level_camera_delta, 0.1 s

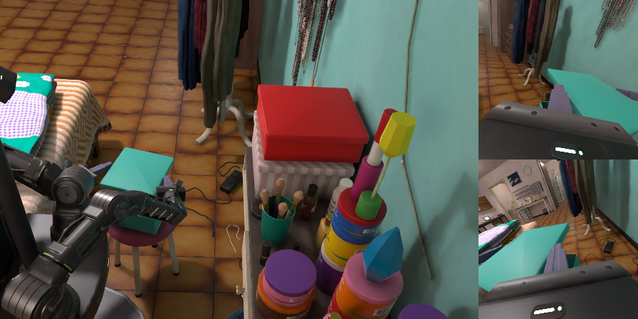R -194 1274 1322, -25 25 93, 97 13 22, 0. L -442 1274 1386, 64 14 76, 77 -7 -63, 0. Camera 1982, 5 65 76, 100 -8 0

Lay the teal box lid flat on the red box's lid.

R489481504501497501501 L508480498500503499500
